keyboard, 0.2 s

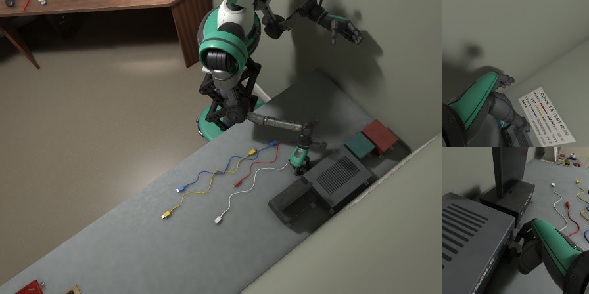R 316 1449 462, 35 88 -33, -74 5 -67, 6, tips 18 31 107, 18 60 108, 6 45 63, -10 43 56, -22 42 51. L 452 1029 880, 20 12 -97, -97 -11 -22, 96, tips 15 12 123, 21 -106 124, 4 -106 125, -13 -107 122, -28 -104 102. Base. Camera 1465, -5 92 38, 100 6 0

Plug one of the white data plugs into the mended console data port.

R> r2 w1 x6
